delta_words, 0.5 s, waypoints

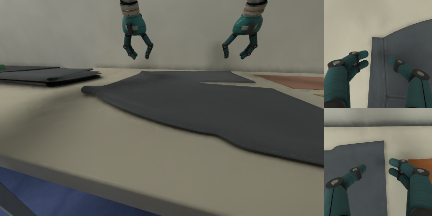R 335 -4 551, 16 86 49, 98 -6 -21, 48, tips 0 -34 145, 12 31 146, -12 31 146. L -99 -2 548, 4 86 51, 97 8 -21, 42, tips 0 31 145, 12 -28 146, -12 -28 146. Base. Head 0 26. Camera 887, 0 44 90, 100 0 0

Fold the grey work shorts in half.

R right 11 down 22 away 67 tipright 2 open 3t500500500i500502500m500502500 L right 16 down 22 away 50 tipaway 1 cw 1 tipleft 1 open 9t500504501i500495501m500495501 B500500500
